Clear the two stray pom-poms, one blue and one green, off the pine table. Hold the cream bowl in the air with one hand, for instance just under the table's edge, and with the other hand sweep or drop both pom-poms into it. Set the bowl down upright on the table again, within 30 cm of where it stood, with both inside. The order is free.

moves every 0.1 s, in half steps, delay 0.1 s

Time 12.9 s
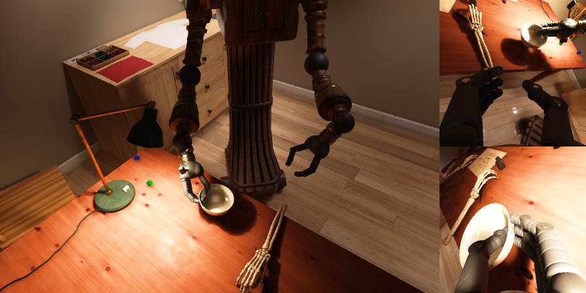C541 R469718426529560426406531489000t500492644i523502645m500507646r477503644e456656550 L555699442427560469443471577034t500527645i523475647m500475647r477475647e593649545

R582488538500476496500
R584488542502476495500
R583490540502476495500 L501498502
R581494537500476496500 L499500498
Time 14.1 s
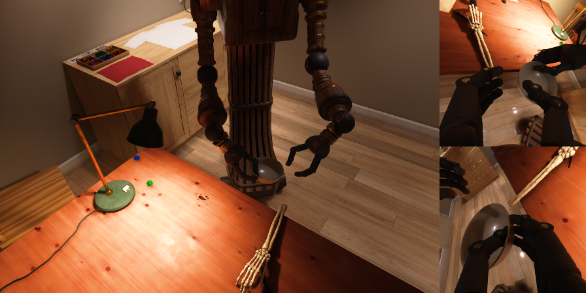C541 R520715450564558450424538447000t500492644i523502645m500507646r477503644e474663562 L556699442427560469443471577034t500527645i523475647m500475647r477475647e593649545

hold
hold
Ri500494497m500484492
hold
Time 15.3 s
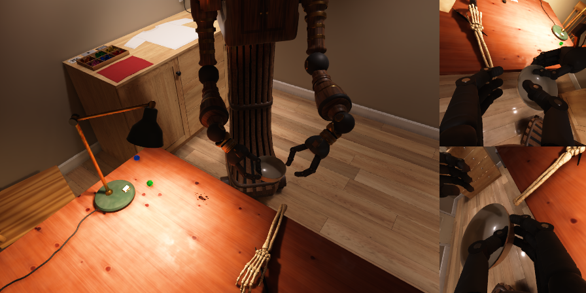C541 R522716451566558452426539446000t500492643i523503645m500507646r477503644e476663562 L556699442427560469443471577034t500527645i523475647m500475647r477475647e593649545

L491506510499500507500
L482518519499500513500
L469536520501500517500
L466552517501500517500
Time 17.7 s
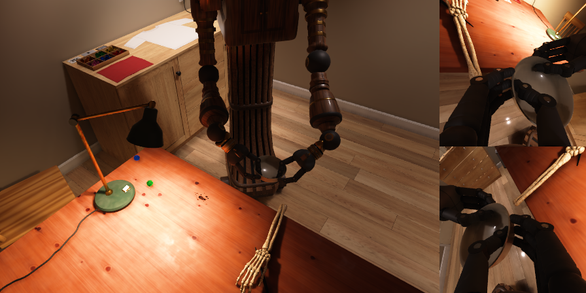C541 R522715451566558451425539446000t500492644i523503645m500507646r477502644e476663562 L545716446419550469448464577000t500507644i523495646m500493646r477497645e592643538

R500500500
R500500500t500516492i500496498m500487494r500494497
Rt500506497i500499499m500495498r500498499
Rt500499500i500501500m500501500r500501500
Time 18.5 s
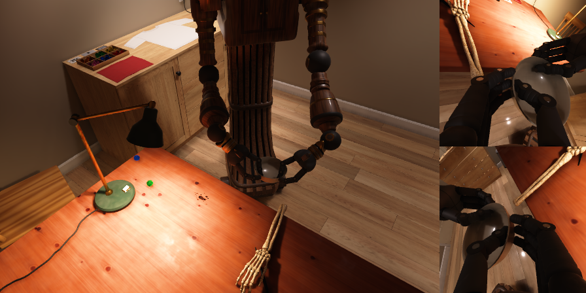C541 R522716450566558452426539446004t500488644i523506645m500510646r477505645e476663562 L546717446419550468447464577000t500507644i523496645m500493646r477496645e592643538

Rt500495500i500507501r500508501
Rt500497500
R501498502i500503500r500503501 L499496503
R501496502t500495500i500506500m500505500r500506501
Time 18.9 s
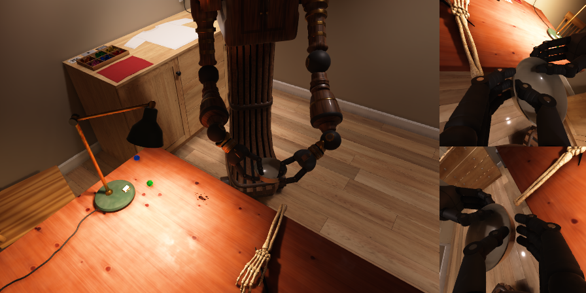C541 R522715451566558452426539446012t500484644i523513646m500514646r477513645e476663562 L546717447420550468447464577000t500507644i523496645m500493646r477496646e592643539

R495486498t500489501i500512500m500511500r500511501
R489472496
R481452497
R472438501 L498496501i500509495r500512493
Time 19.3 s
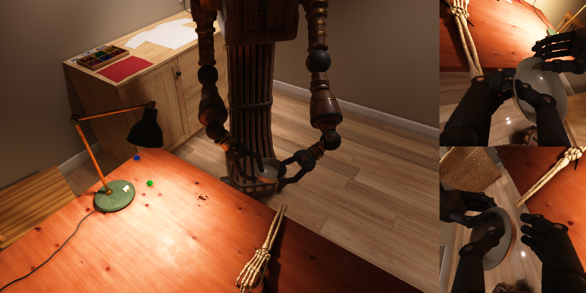C541 R521711450566558452426539446030t500476645i523523646m500523646r477523647e475663562 L545717446419550469448464577000t500507644i523496645m500493646r477496646e592643538

R465434504r500502500
R459438505r500501500 L501498502
R463454505
R475468507500498500500 L503498501
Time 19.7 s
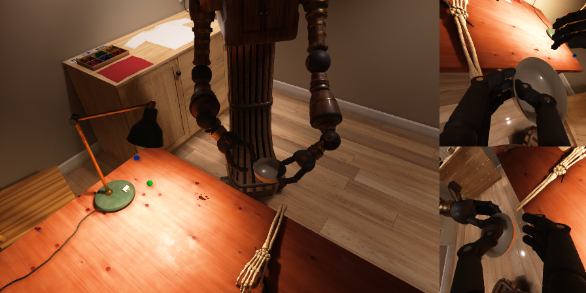C541 R513699450565558451425539446034t500474645i523525646m500525646r477525647e468663564 L545717446419550469448464577000t500507644i523496645m500493646r477496645e592643538

R488484503 L503498501
R500496500
L503500501
hold
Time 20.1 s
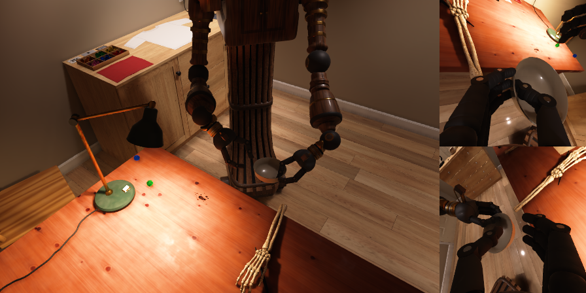C541 R510695451566558452426539446034t500473645i523525646m500525646r477525647e464663565 L545717446419550469448464577000t500507644i523496645m500493646r477496645e592643538

Rr500501500
Rt500493502i500507502m500507502r500511502
Rt500477504i500523504m500523504r500532503
Rt500460503i500534503m500537503r500562492 L498498501
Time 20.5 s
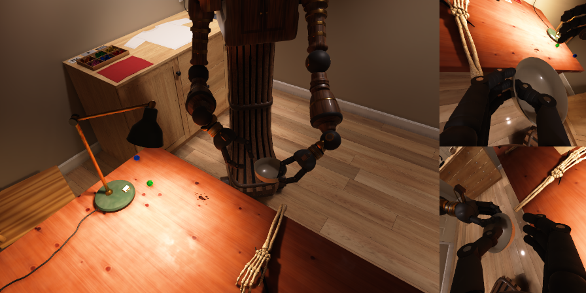C541 R510695451566558452426539446036t500473645i523526647m500526647r477527647e464663564 L546717446419550468447464577000t500507644i523496645m500493646r477496645e592643538

Rt500460499i500541498m500537499r500560486 Lt500479488m500516493r500513494
R498498501t500468495m500526496r500541484
Rt500482495i500517496m500516496r500517490
Rr500511491 L500498500
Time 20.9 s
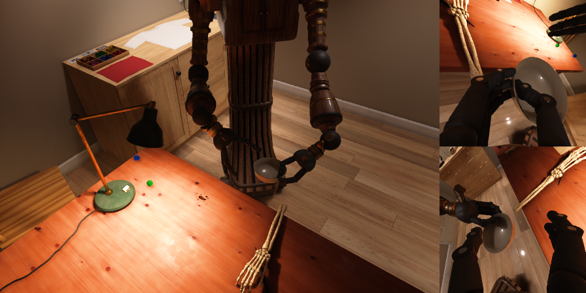C541 R510695451566558452426539446119t500431647i523570648m500567648r477592637e464663564 L545717446419550468448464577000t500507644i523496645m500493646r477496645e592643538

Rm500505499r500509493
Rt500502499i500496500m500496500
R492496501502504504500t500511499i500488500m500488500
R481492506504510505500i500488500
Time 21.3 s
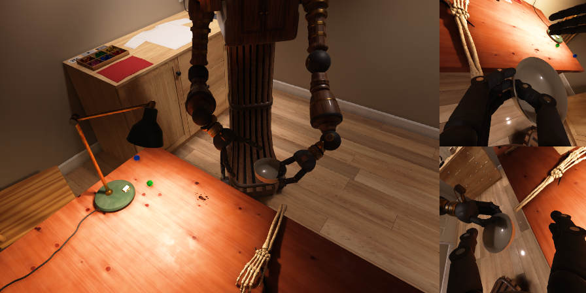C541 R510695451565558452425539446125t500428645i523571647m500571647r477603629e464663564 L545717446419550468447464577000t500507644i523496645m500493646r477496645e592643538

R458502509506518508500t500510499i500489499m500490499
R433520507508522514500t500508500i500489500m500490500 L498498501
R416532508508524514500t500507500i500488500m500489500
R407538512508526514500t500506500i500487500m500488500 L499500498
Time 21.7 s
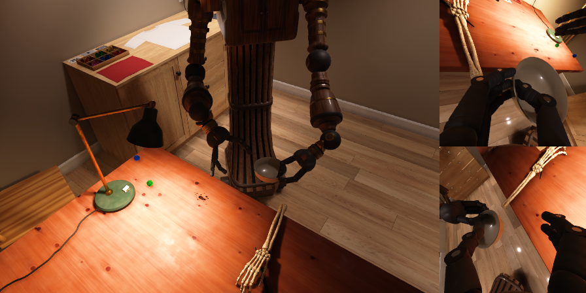C541 R498697452553566447416535459099t500440645i523555647m500556647r477603629e460663568 L545717447419550469448464577000t500507644i523496645m500493646r477496645e592643538

R404540515506526515500t500507500i500488500m500489500
R405536517504524514500t500507500i500488500m500489500
R407534521504522514500t500508500i500495500m500490500
R407532521502522514500t500509500i500495500m500495500
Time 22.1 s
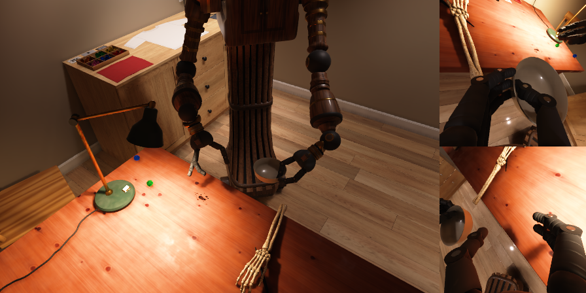C541 R477706455536573442407527477079t500446645i523541647m500543647r477603629e449661574 L545717446419550469448464577000t500507644i523496645m500493646r477496645e592642538

R405530522500520515500t500510500m500496500
R404528524500518515500t500510500
R404524524499518513500t500501500i500497500m500496500 Li500509496r500513493
R402518525497518514500t500510499i500490499m500490499r500497502
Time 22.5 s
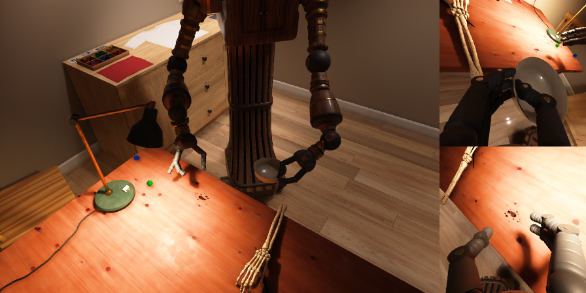C541 R458712460520576438402518490066t500455645i523538647m500539647r477603629e438657580 L545717446419550469448464577000t500507644i523496645m500493646r477496645e592643538

R400514526496516515500t500501500i500499500m500499500r500499500
R400512526496514515500t500510499i500495499m500495499r500498502
R402510525494514516500t500501500i500505500m500505500r500502498
R401508528492512517500
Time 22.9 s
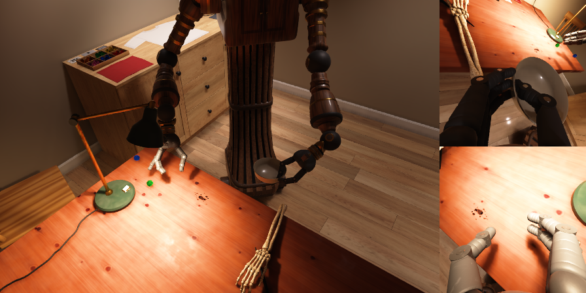C541 R435716465505576435400508501056t500460645i523534646m500534647r477601630e427651586 L545717446419550469448464577000t500507644i523496645m500493646r477496645e592643538

R407508527492508517500
R420510522491506515500
R445518515492506512500r500502498
R471522508495504509500
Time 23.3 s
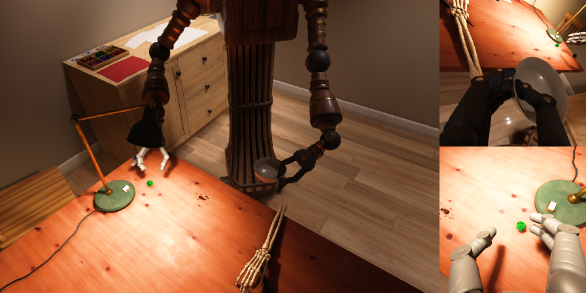C541 R415718471492571430400496508058t500461645i523537646m500537646r477598633e418644591 L545717446419550468448464577000t500507644i523496645m500493646r477496645e592643538

R489514505498502505500r500502498
R497504503r500505496
hold
R499500503
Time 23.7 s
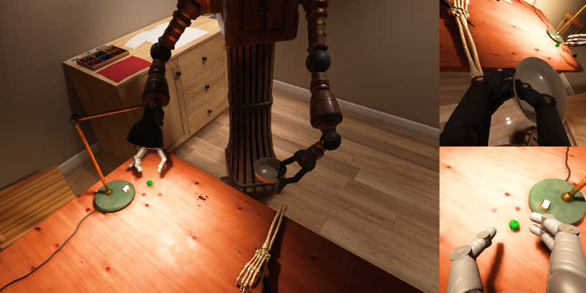C541 R411721471487569429401492510059t500461645i523537646m500537646r477598633e419645591 L545717446419550468447464577000t500507644i523496645m500493646r477496645e592643538

R498502501t500504500i500496500m500496500 L498498501
R495514493t500505500i500495500m500495500
R491526484
R491538480i500498500m500498500r500501499
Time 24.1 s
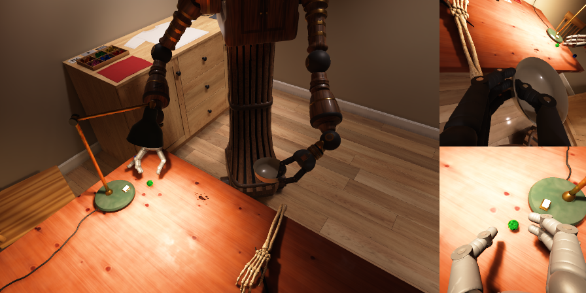C541 R410723471487569429401492510053t500464645i523534646m500534646r477601630e420646590 L545717446419550469448464577000t500507644i523496645m500493646r477496645e592643538

R492546477t500509498i500494499m500493499r500499501
R495540483t500507500i500493500m500493500r500501499
R496528486t500512500i500489500m500488500 L501498502
R497514493t500511501i500489501m500489501 L499498498
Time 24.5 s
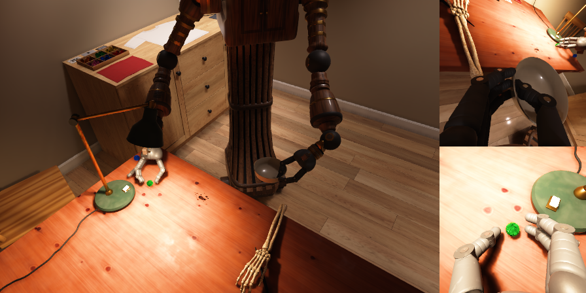C541 R409732466488569429401492510040t500471644i523528646m500528646r477601631e427651583 L545717446419550468447464577000t500508644i523496645m500493646r477496645e592643538

Rt500511500i500489500m500489500
Rt500504499i500498500m500497499
Rt500513495i500491497m500490496r500499501
Rt500521490i500485494m500483493r500496503
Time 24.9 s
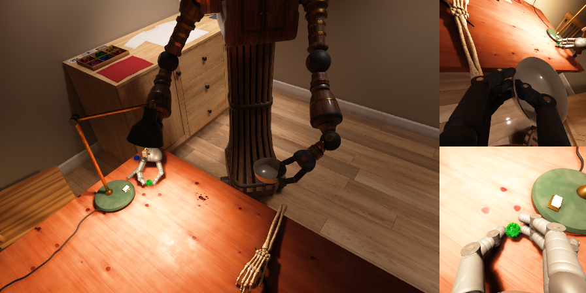C541 R408733465487569429401492510022t500479645i523519646m500520647r477601631e428652581 L545717446419550469448464577000t500508644i523496645m500493646r477496645e592642537

Rt500524489i500482493m500480492r500493506 L501498502
R502500499m500478492r500493506 L503498501
Rt500518492m500474490r500494505
Rt500514494i500498500m500474490r500494504
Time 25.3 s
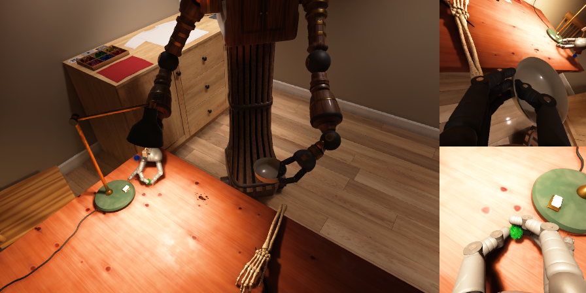C541 R408733465487569429401492510014t500489641i523502640m500520647r477595636e429652581 L545717446419550468448464577000t500508644i523496645m500493646r477496645e592643538

Rt500511496i500500501 Lt500480489m500517492r500514493
Rt500509497i500502502m500480493
Rt500508498i500503502m500483494r500496503
Rt500506498i500504502m500486495r500495503 L501498502
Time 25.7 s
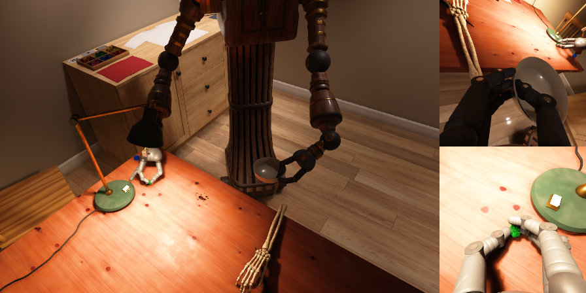C541 R408733466487569429401492510010t500489642i523502641m500517646r477589640e428652581 L545717446419550469448464577000t500508644i523496645m500493646r477497645e592643538

R507498495t500504499i500505502m500488496 L502500499
R505498496t500502500i500505503m500489497r500499500
Rt500501500i500505502m500491497r500499501
Rt500500501i500504502r500497501 L501498502
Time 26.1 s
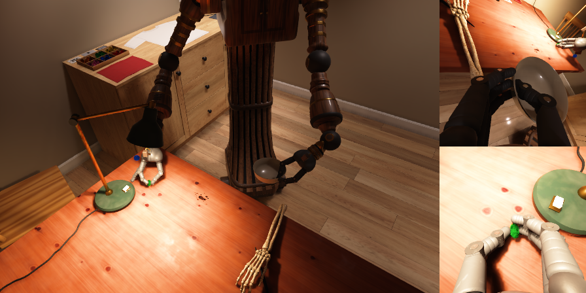C541 R409733465487569429401492510011t500488643i523507643m500516646r477585642e429652581 L545717446419550468447464577000t500508644i523496645m500493646r477497645e592643538

Rt500500501i500504501m500494498r500497501
R500498500t500499500i500504501m500495498r500502499
R496484500i500504501m500496499r500500499 L498498501
R493466499500498500500i500503501m500497499r500502498 L499498503
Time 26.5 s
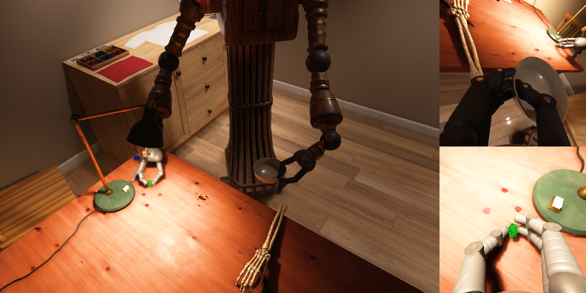C541 R409733465487569429401492510013t500484645i523511645m500515646r477584642e429652580 L545717446419550468448464577000t500508644i523496645m500493646r477497645e592643538

R497444499500496500500t500503499m500496499r500505497
R510426498502494499500t500505498i500499500m500494498r500503498 L499496503
R536422498504490498500t500507498i500497499m500493498r500497501
R564432496506486498500r500497502
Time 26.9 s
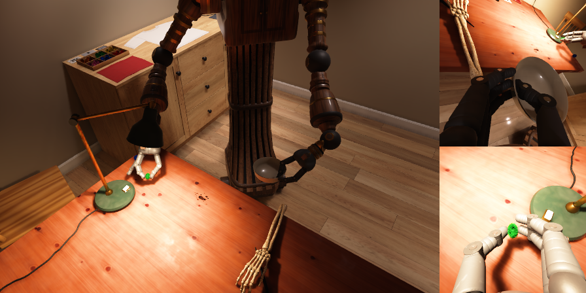C541 R410719464490570429401492506014t500484645i523513645m500515646r477588640e422648584 L545716447419550468448464577000t500508644i523496645m500493646r477497645e592643538

R586452498508484499500r500494503 L499500498
R598470499506482499500t500505498i500499500r500494503
R601484498506480498500t500504499m500493498r500496502
R602492495505480496500t500503499i500501501m500494498r500497501
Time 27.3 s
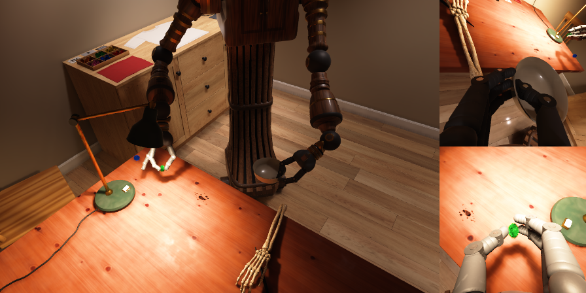C541 R427711463498573432400493495014t500485645i523511645m500516647r477582643e421647586 L545717446419550469448464577000t500508644i523496645m500493646r477497645e592642538

R604494490503480497500t500502499r500501500 L503498501
R604496490501478497500i500502500m500495498r500503499 Li500508497
R604494490501478497500t500501499i500502500r500506497
R603494492501478497500r500506496
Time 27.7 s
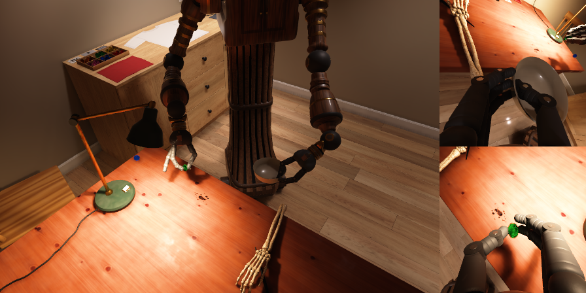C541 R453709461511575435403495478014t500484645i523512645m500516647r477583643e434655584 L545717446419550469448464577000t500508644i523496646m500493646r477497645e592643538

R603490492499478498500t500504499i500500501m500494498
R602490493498476496500t500507498i500498500m500493498r500501499
R602490493498476496500t500508497i500496499m500492497r500496502
R602492493497476497500t500507498i500497499r500494503
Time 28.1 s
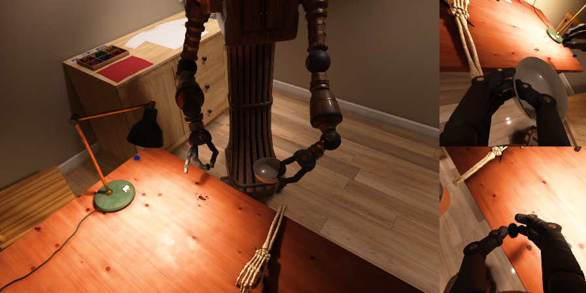C541 R476708460524574437408497461014t500484645i523512646m500516647r477587640e449662582 L545717446419550468447464577000t500508644i523496646m500493646r477497645e592643538

R602490495494476496500t500505499m500492498r500494503
R601490498496478495500t500504499i500501500m500493498r500495503
R601488497494478496500t500503499m500494498r500498501
R601488497492476497500t500502499i500503501m500495498r500502499 L499498503
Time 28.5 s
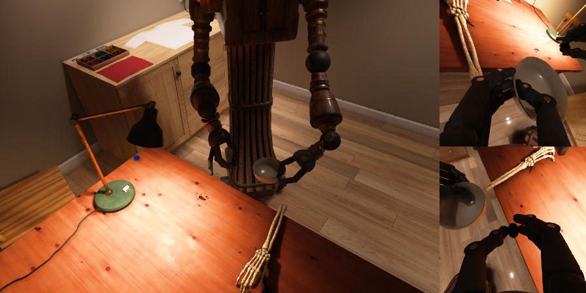C541 R499706458536571440416497446014t500484645i523511645m500516647r477581644e466665579 L545717446419550469448464577000t500508644i523496646m500493646r477497645e592643538

R603492496492474497500t500501500r500506497 L502498499
R602496495491472495500m500496499r500508496
R592506497489472496500r500508495 Li500509496m500516492r500513493
R576514500489474496500m500497499r500505497
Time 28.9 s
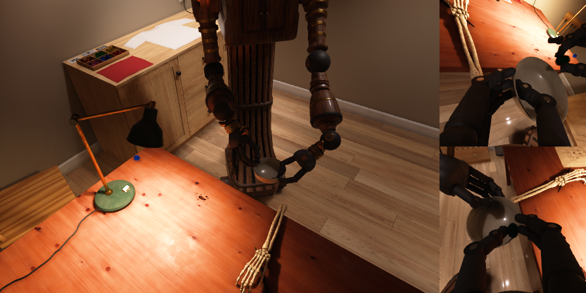C541 R522705458550566444428495430015t500483645i523513646m500516647r477586641e482666576 L545717446419550468447464577000t500508644i523496646m500493646r477497645e592643538

R547524503491482495500t500501500m500499500r500499500 L499498503
R519528503494490496500t500499500m500501500r500495503
R503520503497494497500t500498500i500502500m500502500r500495503 L498498501
Rt500497500i500504500m500503500
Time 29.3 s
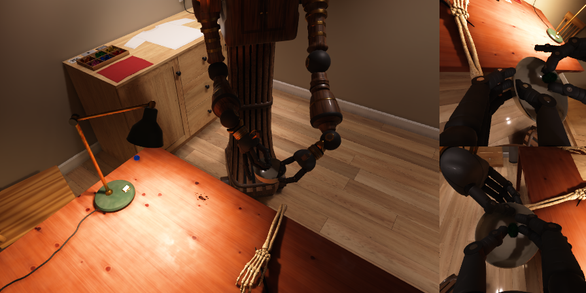C541 R531709458558562447437493423016t500483646i523513646m500517647r477587640e487665573 L545717446419550468447464577000t500508644i523496646m500493646r477497645e592643538

Rt500496500i500505500m500504500
Rt500491499i500510500m500508499r500508495
Rm500506499r500512493
Ri500507501r500512492
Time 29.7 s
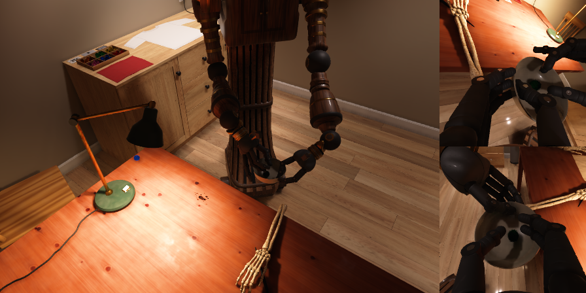C541 R531710458559561447438492422028t500477645i523520646m500522647r477588640e486665573 L545717446419550468448464577000t500508644i523496646m500493646r477497645e592643538

Rt500497500m500502500r500510492
hold
Ri500501500r500504496
R498498505 L501498502
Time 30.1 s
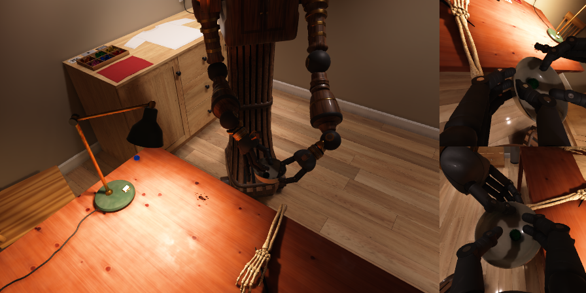C541 R531710458559561447438493422035t500473645i523525647m500525646r477596635e486665573 L546717446420550468447464577000t500508644i523496646m500493646r477497645e592643538

R495500504 L497500499
hold
R498500501r500505496
hold
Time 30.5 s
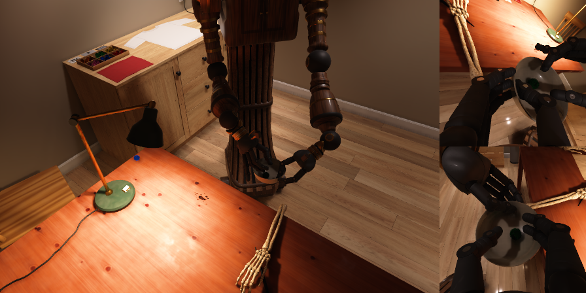C541 R530710458559561447438493422035t500473645i523525647m500525646r477596635e486665574 L545717446419550469448464577000t500508644i523496646m500493646r477497645e592642538

hold
R490486502500506500500t500494500i500507500m500507500r500504496
R477476503499510498500r500503497 L503498501
R449480509501518497500
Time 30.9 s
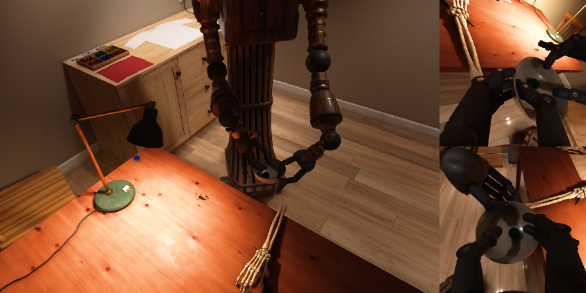C541 R529709459558561446436493423037t500472645i523526647m500526646r477600631e486665575 L545717446419550469448464577000t500508644i523496646m500493646r477497645e592643538

R422490516502526499500
R407498521503528501500r500503498
R397502525500528500500
R396502526500526500500r500503497 Li500510495
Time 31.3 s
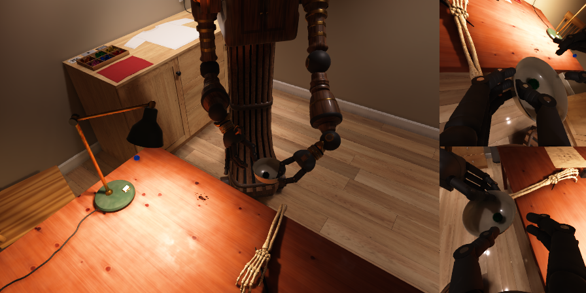C541 R511707462546562437422494437047t500467645i523532647m500532646r477600631e476666583 L545717446419550469448464577000t500508644i523496646m500493646r477497645e592643538

R400504526500526500500 L502498499
R401500528497524499500
R401496532495522498500
R401490539494522496500 L501498502
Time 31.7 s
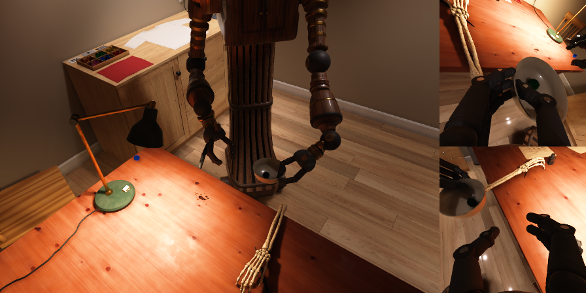C541 R491707467535561429413494451048t500467645i523532647m500532646r477602629e459664593 L545717446419550469448464577000t500508644i523496646m500493646r477497645e592643538

R403486547494520492500
R407484556494514487500
R411486561494510485500
R413492566494510481500 L498498501
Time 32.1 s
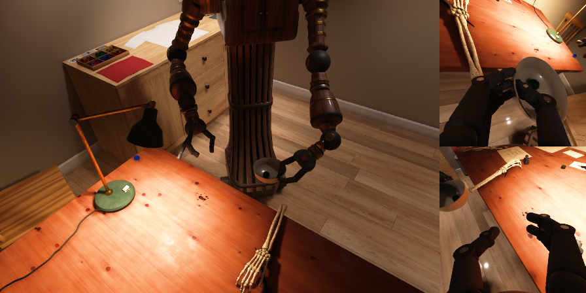C541 R469705477529557423407498464048t500467645i523532647m500532646r477603629e436654604 L545717446419550469448464577000t500508644i523496646m500493646r477497645e592643538

R416500567497512477500 L501498502
R411506562498514481500 L499496503
R413512551499516487500 L500498500
R437512531499512494500 L499500498
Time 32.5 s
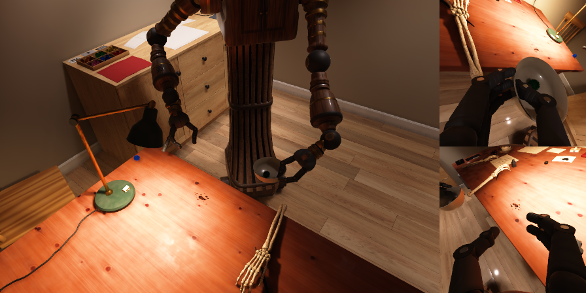C541 R448704492530550419405513473048t500467645i523532647m500532646r477603629e414635611 L546716447419550468447464577000t500508644i523496646m500493646r477497645e592643539

R462510514501508497500 L499500498
R475506507500506500500
R479504507501506502500
R480504509501506502500
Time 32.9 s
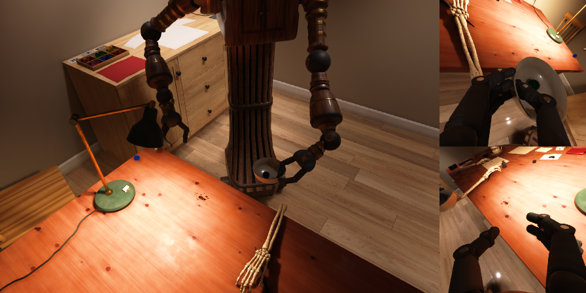C541 R440706495526550417403515479048t500467645i523532647m500532646r477603629e408627612 L545717446419550469448464577000t500508644i523496646m500493646r477497645e592643538

R480504509501506502500
R481504506501506502500
R483504505501506502500
R482504508500506500500
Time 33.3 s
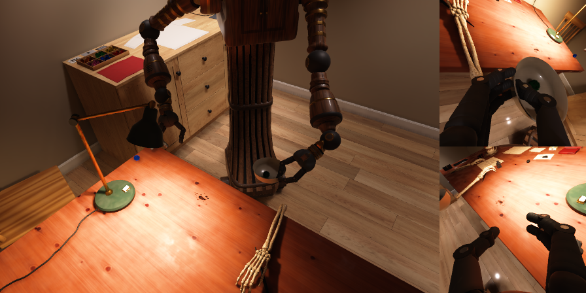C541 R435707497522550416403514483048t500467645i523532647m500532646r477603629e407626612 L545717446419550469448464577000t500508644i523496646m500493646r477497645e592643538

R464506513501510502500
R432512523502518506500
R408516529503524507500 L500498500
R400518530502526510500
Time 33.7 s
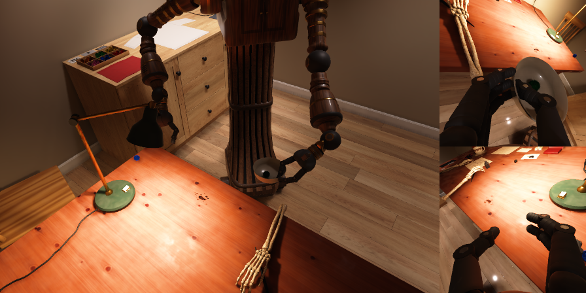C541 R423709501512552415401512493048t500467645i523532647m500532646r477603629e404622612 L545717446419550469448464577000t500508644i523496646m500493646r477497645e592643538

R398518531503526512500
R401518534505528515500
R407520536507528517500
R417524536507528517500
